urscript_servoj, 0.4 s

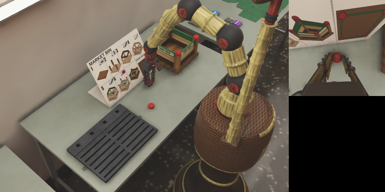R joints 12 27 40 86 0 27 3, 576 -111 845, 0 0 -100, -25 -97 0, 36. Torso joints 290. Base. Camera -118 1140 2306, 34 -57 -75, -86 -50 0
servoj([0.2010, 0.4671, 0.6918, 1.5004, -0.0060, 0.4725, 0.0548])
rq_move(186)
set_torso([0.290])
set_base([0.000, 0.000, 0.0000])

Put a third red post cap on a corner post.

servoj([0.2042, 0.4317, 0.6820, 1.5193, 0.0002, 0.4958, 0.0504])
rq_move(210)
